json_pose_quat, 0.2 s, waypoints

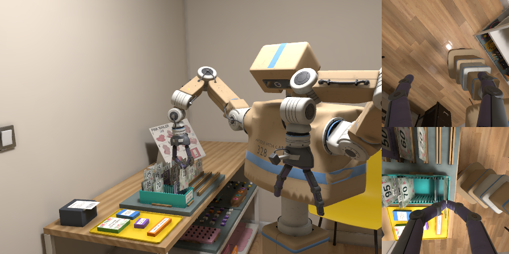R 228 -461 200, -5 5 -100, -63 78 7, 0, tips 0 -4 145, 0 7 145. L 287 291 295, 0 0 -100, 0 -100 0, 126, tips 0 75 146, 0 -74 147. Base. Camera 941 928 659, -47 -86 -18, -87 49 -5
{"right": {"position": [0.228, -0.461, 0.200], "rotation": [0.018, 0.332, -0.942, -0.032], "gripper": 0.000, "thumb": [0.000, -0.004, 0.145], "index": [0.000, 0.007, 0.145]}, "left": {"position": [0.287, 0.291, 0.295], "rotation": [0.000, 1.000, 0.000, -0.001], "gripper": 0.126, "thumb": [0.000, 0.075, 0.146], "index": [0.000, -0.074, 0.147]}, "base": [0.000, 0.000, 0.000]}

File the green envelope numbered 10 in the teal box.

{"right": {"position": [0.226, -0.462, 0.191], "rotation": [0.022, 0.332, -0.943, -0.028], "thumb": [0.000, 0.018, 0.131], "index": [0.000, -0.028, 0.121]}, "left": {"rotation": [0.001, 1.000, 0.000, -0.001]}}
